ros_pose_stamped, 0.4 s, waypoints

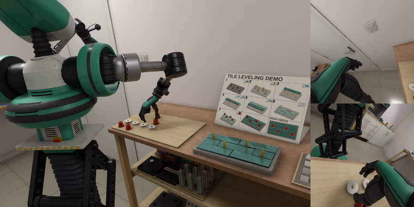R 408 -254 922, -2 4 -100, -42 91 4, 54, tips 15 12 124, 24 81 126, 6 82 126, -10 40 66, -21 39 59. L 548 60 1295, 0 0 -100, -100 0 0, 96, tips 15 12 123, 21 -106 124, 4 -106 125, -13 -107 122, -28 -104 102. Base. Camera -705 -555 1412, 92 21 -33, 18 -97 -13
right_pose: {position: {x: 0.4079, y: -0.2540, z: 0.9218}, orientation: {x: 0.213, y: -0.977, z: -0.019, w: 0.005}}
right_gripper: {position: 0.0542}
right_thumb: {thumb_x: 0.0154, thumb_y: 0.0122, thumb_z: 0.1244}
right_index: {index_x: 0.0240, index_y: 0.0812, index_z: 0.1258}
right_middle: {middle_x: 0.0061, middle_y: 0.0815, middle_z: 0.1258}
right_ring: {ring_x: -0.0096, ring_y: 0.0402, ring_z: 0.0656}
right_little: {little_x: -0.0212, little_y: 0.0389, little_z: 0.0592}
left_pose: {position: {x: 0.5477, y: 0.0603, z: 1.2947}, orientation: {x: 0.707, y: -0.707, z: 0.000, w: 0.000}}
left_gripper: {position: 0.0960}
left_thumb: {thumb_x: 0.0151, thumb_y: 0.0120, thumb_z: 0.1231}
left_index: {index_x: 0.0211, index_y: -0.1057, index_z: 0.1242}
left_middle: {middle_x: 0.0040, middle_y: -0.1062, middle_z: 0.1253}
left_ring: {ring_x: -0.0125, ring_y: -0.1069, ring_z: 0.1215}
left_little: {little_x: -0.0281, little_y: -0.1044, little_z: 0.1022}
base: {forward: 0.0000, left: 0.0000, turn_left: 0.000}

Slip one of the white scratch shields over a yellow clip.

right_pose: {position: {x: 0.4098, y: -0.2545, z: 0.8717}, orientation: {x: 0.212, y: -0.977, z: -0.018, w: 0.001}}
right_gripper: {position: 0.0545}
right_thumb: {thumb_x: 0.0153, thumb_y: 0.0128, thumb_z: 0.1243}
right_index: {index_x: 0.0240, index_y: 0.0805, index_z: 0.1258}
right_middle: {middle_x: 0.0061, middle_y: 0.0816, middle_z: 0.1257}
right_ring: {ring_x: -0.0097, ring_y: 0.0404, ring_z: 0.0653}
right_little: {little_x: -0.0209, little_y: 0.0389, little_z: 0.0592}
left_pose: {position: {x: 0.5481, y: 0.0605, z: 1.2947}, orientation: {x: 0.707, y: -0.707, z: 0.000, w: 0.001}}
base: {forward: 0.0002, left: 0.0001, turn_left: 0.000}
